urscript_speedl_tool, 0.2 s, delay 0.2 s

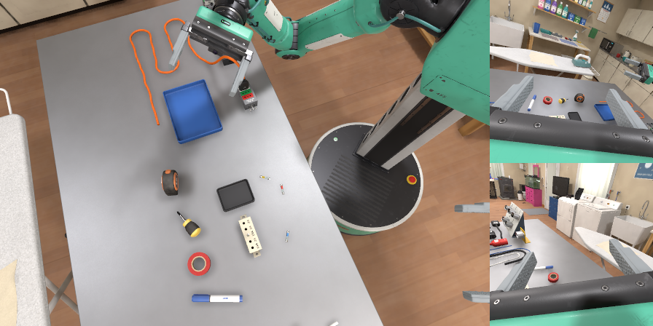R -82 470 341, -32 7 -95, -91 -31 28, 110. L 317 446 23, -100 7 4, 3 -17 99, 110. Camera 1702, -1 94 34, 100 1 0

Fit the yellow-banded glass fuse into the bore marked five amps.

speedl(in_tool([0.084, 0.029, -0.010, 0.00, 0.00, 0.00]), a=5) # right
rq_move(0) # right
speedl(in_tool([0.084, 0.014, -0.008, 0.00, 0.00, 0.00]), a=5) # left
rq_move(0) # left
